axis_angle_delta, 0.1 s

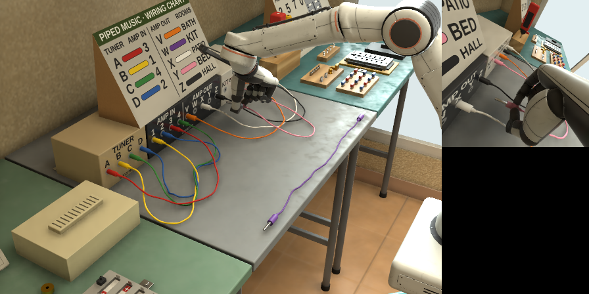R 736 -113 54, 19 -2 -98, -2 -100 2, 0, tips 25 52 154, 26 80 156, 9 64 89, -14 61 80, -31 59 72. Base. Camera 29 1136 800, 45 -72 -52, -85 -53 0

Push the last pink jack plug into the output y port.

position: 3.0 0.1 -1.0; rotation: -0.01 0.05 -1.00 1.5; thumb: 0.2 1.1 -0.5; index: 0.2 -1.1 -0.6; middle: 0.0 0.0 0.0; ring: 0.0 0.0 0.0; little: 0.1 0.0 0.0
base: 0.0 0.0 0.0
